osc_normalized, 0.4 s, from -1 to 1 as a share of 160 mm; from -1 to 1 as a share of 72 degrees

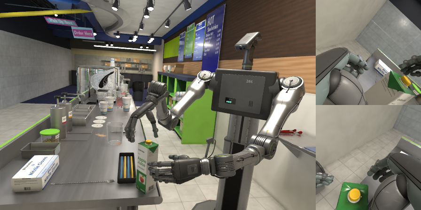R 790 -241 248, 9 31 -95, 90 -43 -5, 98, tips 18 -2 148, 25 114 149, 5 114 149, -15 115 145, -32 113 127. L 807 -126 174, -15 -96 -25, -99 16 0, 105, tips 18 6 148, 25 -117 149, 5 -117 150, -15 -117 145, -33 -116 126. Camera 1430 272 559, -80 -56 -19, -58 81 6

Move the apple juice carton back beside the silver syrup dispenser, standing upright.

[-0.016, -0.109, -0.156, 0.184, -0.069, 0.074, -0.84, 0.000, 0.000, 0.000, 0.000, 0.000, 0.000, 0.000, 0.000, 0.000, 0.000, 0.000, 0.000, 0.000, 0.000, 0.000, -0.001, -0.003, 0.000, 0.000, 0.000, 0.000, -0.83, 0.000, 0.000, 0.000, 0.000, 0.000, 0.000, 0.000, 0.000, 0.000, 0.000, 0.000, 0.000, 0.000, 0.000, 0.000]
